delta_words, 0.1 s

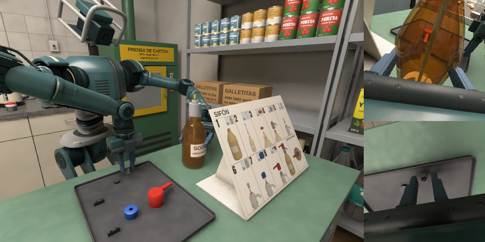R -193 350 581, 0 100 1, 76 0 65, 27. L 47 284 654, -40 25 -88, -91 1 41, 92. Base. Camera 382, 0 29 96, 100 -1 0

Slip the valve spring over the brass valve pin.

R right 0 close 27 L right 0 tipaway 0 close 10 B500500500
